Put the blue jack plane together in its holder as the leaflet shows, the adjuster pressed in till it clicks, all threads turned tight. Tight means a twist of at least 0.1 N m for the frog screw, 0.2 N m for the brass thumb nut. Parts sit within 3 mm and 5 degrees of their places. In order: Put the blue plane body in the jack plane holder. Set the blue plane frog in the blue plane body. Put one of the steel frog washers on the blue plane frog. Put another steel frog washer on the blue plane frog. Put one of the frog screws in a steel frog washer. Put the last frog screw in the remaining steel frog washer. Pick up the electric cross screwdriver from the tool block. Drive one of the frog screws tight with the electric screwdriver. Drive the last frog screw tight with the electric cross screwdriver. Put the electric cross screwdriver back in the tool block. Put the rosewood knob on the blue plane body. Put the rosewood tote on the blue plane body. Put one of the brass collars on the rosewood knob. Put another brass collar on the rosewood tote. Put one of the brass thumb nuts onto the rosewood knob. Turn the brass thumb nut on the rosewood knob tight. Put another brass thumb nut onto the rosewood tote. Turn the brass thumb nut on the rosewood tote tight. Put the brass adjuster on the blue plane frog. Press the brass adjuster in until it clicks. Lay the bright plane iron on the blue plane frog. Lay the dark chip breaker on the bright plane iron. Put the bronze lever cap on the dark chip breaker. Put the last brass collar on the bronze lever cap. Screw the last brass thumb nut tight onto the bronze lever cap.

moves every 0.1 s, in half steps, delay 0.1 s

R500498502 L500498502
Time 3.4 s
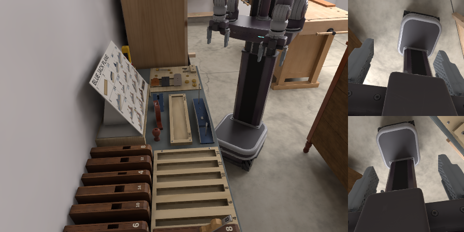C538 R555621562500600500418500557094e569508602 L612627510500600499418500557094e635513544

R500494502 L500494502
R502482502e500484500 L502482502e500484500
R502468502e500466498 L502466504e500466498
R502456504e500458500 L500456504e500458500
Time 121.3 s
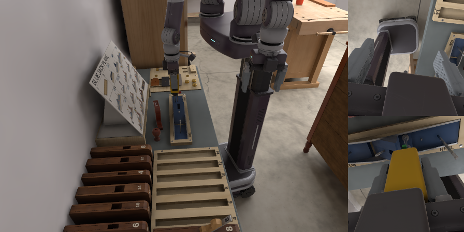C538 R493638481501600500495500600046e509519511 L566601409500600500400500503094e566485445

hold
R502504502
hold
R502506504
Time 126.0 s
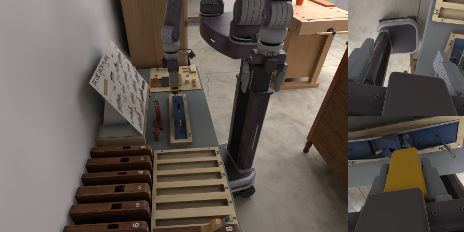C538 R494635481502600500493500600046e509517512 L566601409500600500400500503094e566485445

R535492504500502502500
R536496502500504502500
R522498502
hold
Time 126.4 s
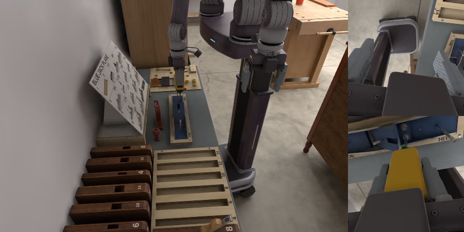C538 R500633481500600500496500600046e514515512 L566601409500600500400500503094e566485445

R500496504
R500496504
hold
R502502504
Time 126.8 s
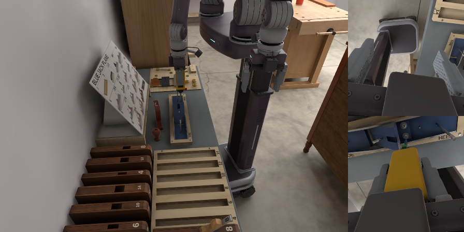C538 R500633482501600500496500600046e514514512 L566601409500600500400500503094e566485445

R502508504
hold
hold
R501496506498500500500
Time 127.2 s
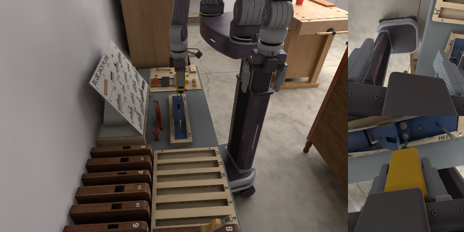C538 R501635482501600500496500600046e514516511 L566601409500600500400500503094e566485445

hold
hold
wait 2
R500498502
hold
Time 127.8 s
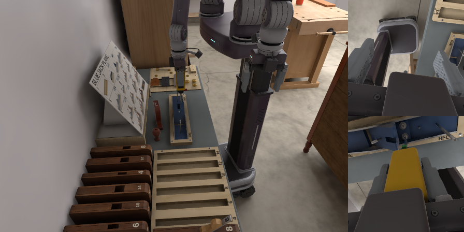C538 R501635482501600500496500600046e514515512 L566601409500600500400500503094e566485445

hold
hold
R500494502
hold
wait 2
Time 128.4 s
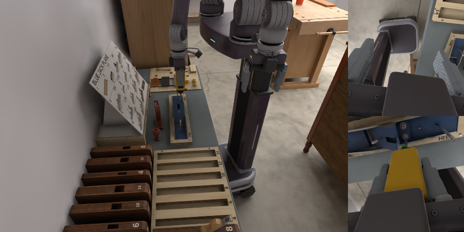C538 R501635482501600500496500600046e514515512 L566601409500600500400500503094e566485445

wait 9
R502498502
hold
R500500504
R500500504
R500500502
R502500502
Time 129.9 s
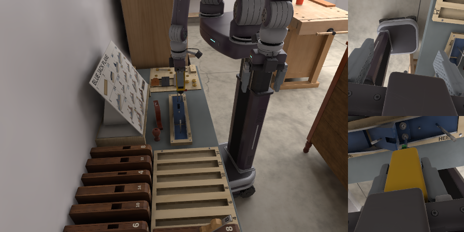C538 R501635482501600500496500600046e514516511 L566601409500600500400500503094e566485445

hold
R500500502
R500500502
hold
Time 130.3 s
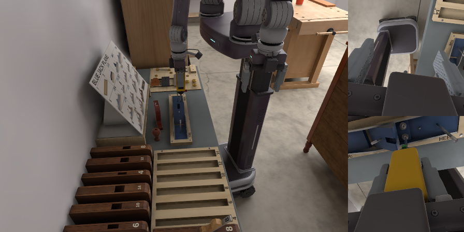C538 R501636482501600500496500600046e514516511 L566601409500600500400500503094e566485445

R500500504
hold
R500500502
hold
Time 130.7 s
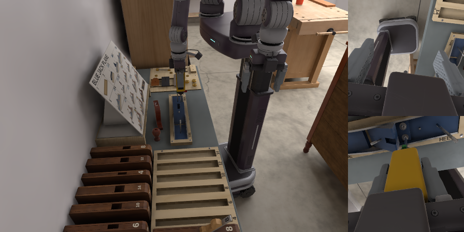C538 R501637482501600499496501600046e514517511 L566601409500600500400500503094e566485445

R502500502
R500496502
hold
hold
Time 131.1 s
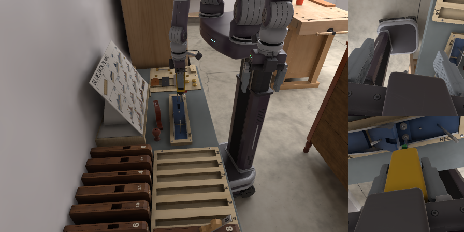C538 R501637482501600500496500600046e513517511 L566601409500600500400500503094e566485445

hold
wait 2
R502498502
R502500502
hold
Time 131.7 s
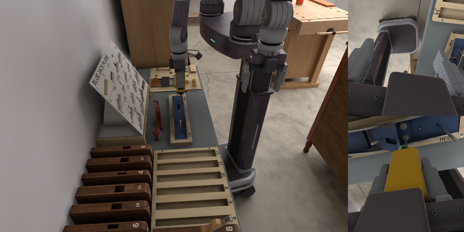C538 R501637482501600500496500600046e514517511 L566601409500600500400500503094e566485445

R500498502
R500500502
hold
hold
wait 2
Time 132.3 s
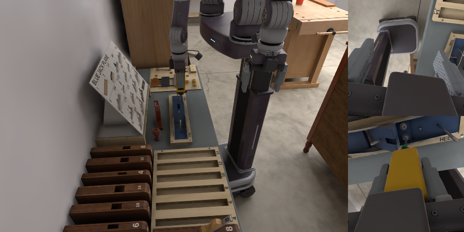C538 R501637482501600500496500600046e514517511 L566601409500600500400500503094e566485445

R500498504
hold
hold
R500500502
hold
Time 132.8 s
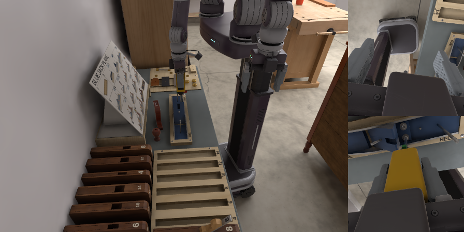C538 R501637482501600499496501600046e514517511 L566601409500600500400500503094e566485445

hold
R500498502
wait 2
R500496502
R500494502
R500492502
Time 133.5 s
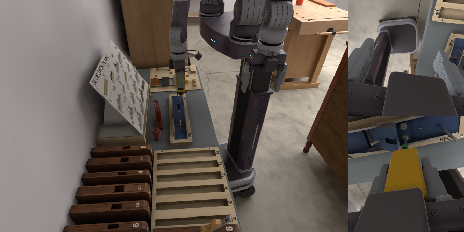C538 R501637482501600500496500600046e514517511 L566601409500600500400500503094e566485445

R500492502
hold
R502494502
hold
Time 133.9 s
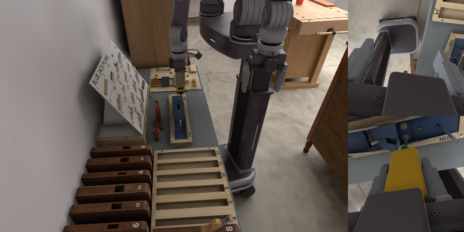C538 R501636482501600500496500600046e514516511 L566601409500600500400500503094e566485445

hold
R500498504
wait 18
R502496504
hold
hold
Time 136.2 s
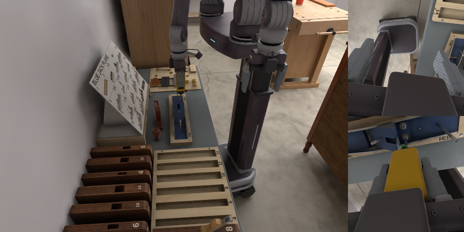C538 R501636482501600500496500600046e514516511 L566601409500600500400500503094e566485445

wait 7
R500498504498500500500
hold
R500496504
hold
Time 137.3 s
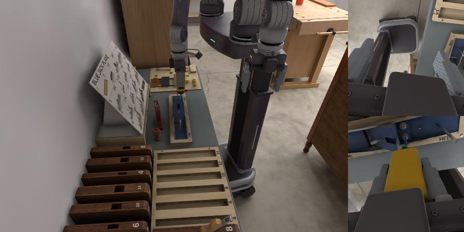C538 R501636482501600499496501600046e514516511 L566601409500600500400500503094e566485445

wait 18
R502498502
R502500502
R500500502
R500500502
R500500504
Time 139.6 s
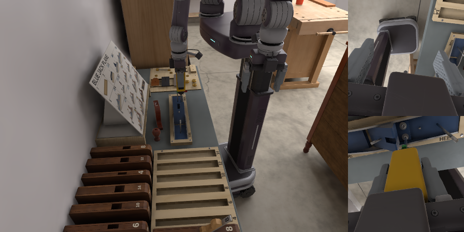C538 R501637482501600499496501600046e514517511 L566601409500600500400500503094e566485445

R500500504
hold
R502500504
hold
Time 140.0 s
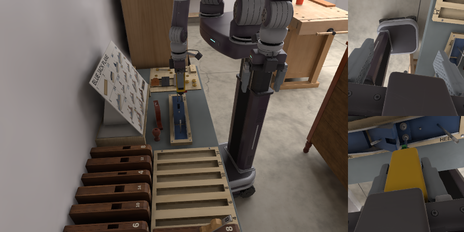C538 R501637482501600499496501600046e514517511 L566601409500600500400500503094e566485445

hold
hold
R500496502500500500500
hold
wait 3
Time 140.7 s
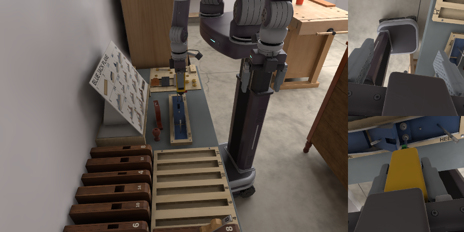C538 R501637482500600499496501600046e514517511 L566601409500600500400500503094e566485445

R500498502
R500502502
R500504502
R500506502
hold
R500504502
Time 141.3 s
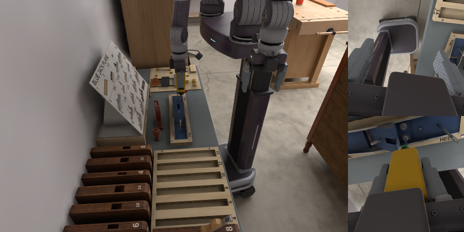C538 R501637482500600499496501600046e514517511 L566601409500600500400500503094e566485445

hold
hold
hold
hold
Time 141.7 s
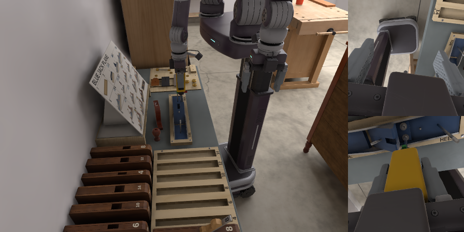C538 R501637482500600499496501600046e514517511 L566601409500600500400500503094e566485445

hold
hold
hold
R500504504
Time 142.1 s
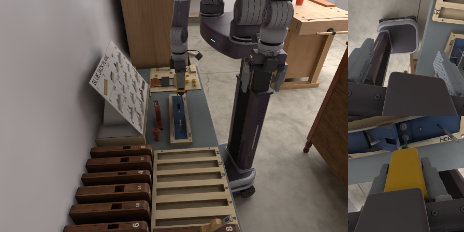C538 R501637482500600499496501600046e514517511 L566601409500600500400500503094e566485445

hold
hold
hold
hold
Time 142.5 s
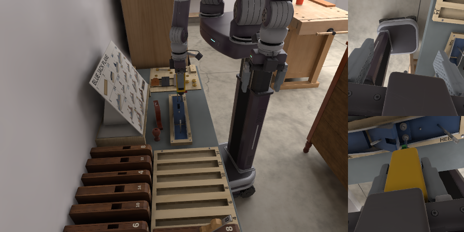C538 R501637482500600499496501600046e514517511 L566601409500600500400500503094e566485445

hold
hold
R500496502
hold
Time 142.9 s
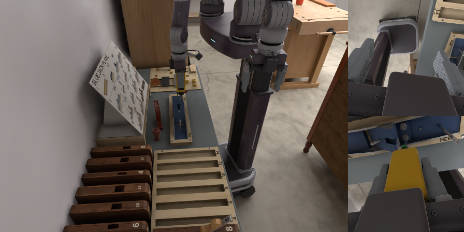C538 R501637482500600499496501600046e514517511 L566601409500600500400500503094e566485445

hold
hold
hold
R500500502
R500502502
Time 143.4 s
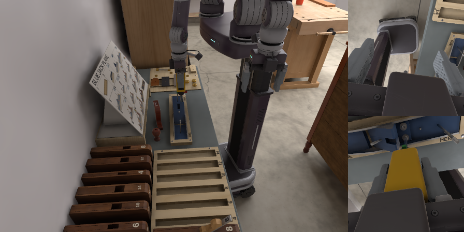C538 R501637482500600499496501600046e514517511 L566601409500600500400500503094e566485445

R500504502
hold
hold
hold
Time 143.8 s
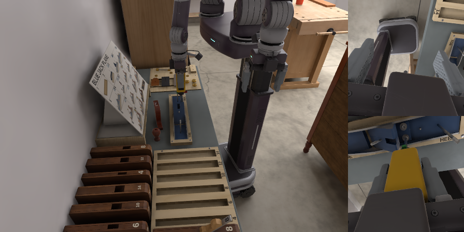C538 R501637482500600499496501600046e514517511 L566601409500600500400500503094e566485445

hold
hold
hold
R500504502
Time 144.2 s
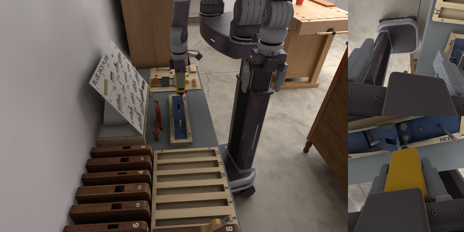C538 R501638482500600499496501600046e514517511 L566601409500600500400500503094e566485445

hold
hold
hold
R500504504
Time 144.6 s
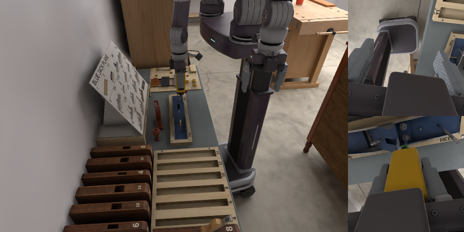C538 R501638482500600499496501600046e514517511 L566601409500600500400500503094e566485445

hold
R500504502
hold
hold
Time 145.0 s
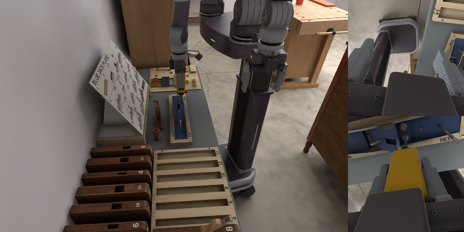C538 R501638482500600499496501600046e514517511 L566601409500600500400500503094e566485445

R500504504
hold
hold
R500504502
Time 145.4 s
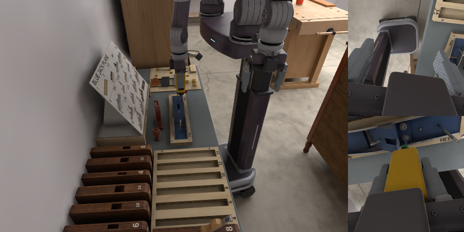C538 R501638482500600499496501600046e513517511 L566601409500600500400500503094e566485445

hold
R500506502
hold
R500504504
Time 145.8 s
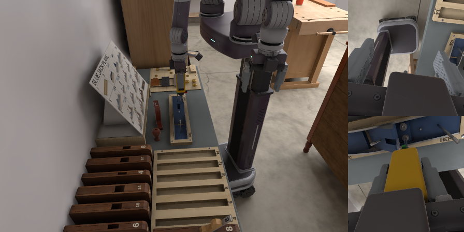C538 R501638482500600499496501600046e513518510 L566601409500600500400500503094e566485445

hold
hold
hold
hold
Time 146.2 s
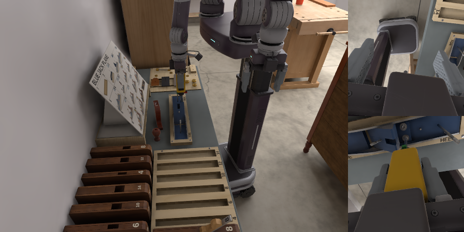C538 R501638482500600499496501600046e513518511 L566601409500600500400500503094e566485445

R500504502
hold
hold
R500506504
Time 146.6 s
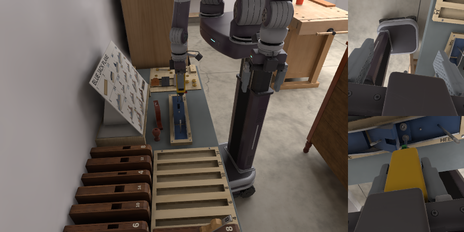C538 R501638482500600499496501600046e513518510 L566601409500600500400500503094e566485445

hold
R500504504
hold
hold
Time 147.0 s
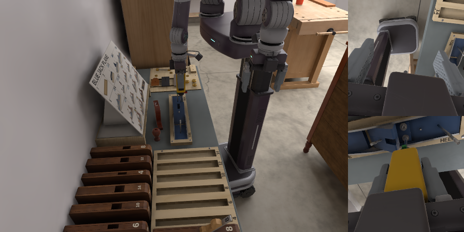C538 R501638482500600499495501600046e513518511 L566601409500600500400500503094e566485445

hold
hold
hold
R502504502
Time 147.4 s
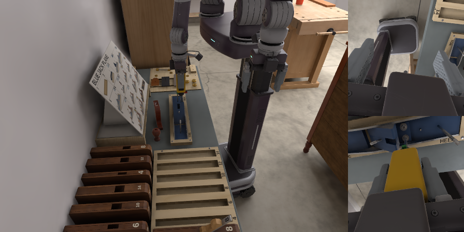C538 R501638482500600499493501600046e514518510 L566601409500600500400500503094e566485445

hold
hold
R500498502500500500500
hold
hold
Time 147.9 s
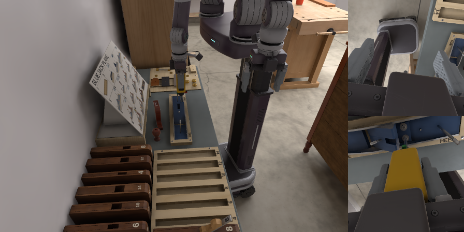C538 R501638482500600499493501600046e514518510 L566601409500600500400500503094e566485445

hold
hold
R500496502500500500500
hold
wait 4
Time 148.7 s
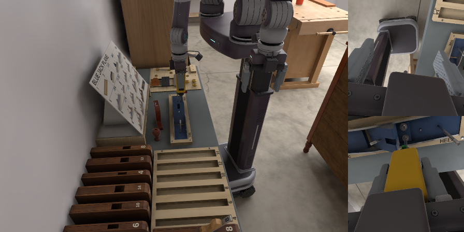C538 R501638482500600499493501600046e514518510 L566601409500600500400500503094e566485445

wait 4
R500474504
R500452504
R502444504
R500448504
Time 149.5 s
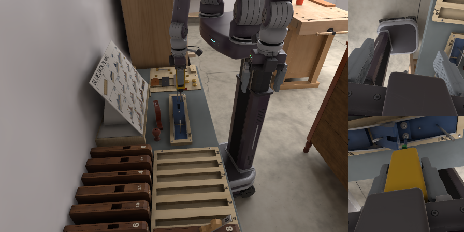C538 R501630482500600499493501600046e515511514 L566601409500600500400500503094e566485445

R493456513
R484462524
R470462543
R458458561
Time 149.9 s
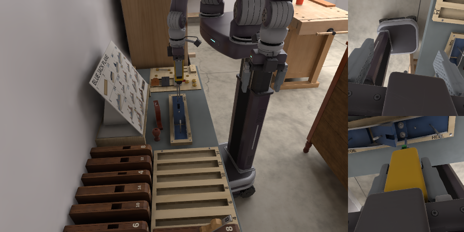C538 R497621487500600499493501600046e515504520 L566601409500600500400500503094e566485445

R453458573
R448460582
R449464586
R447468586502502500500
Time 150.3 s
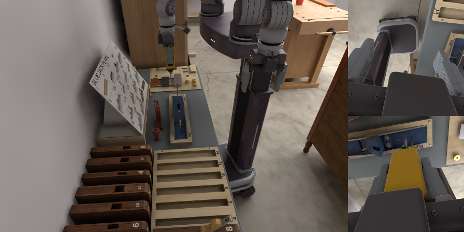C538 R487614502500600498493502600046e512498530 L566601409500600500400500503094e566485445

R445472586
R445476588
R443478590
R443482588
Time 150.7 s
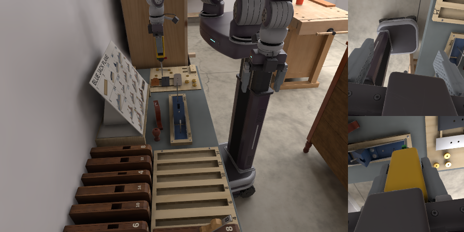C538 R474608521501600498494502600046e508494543 L566601409500600500400500503094e566485444

R443486586502502502500
R441490587
R436494585
R436498583
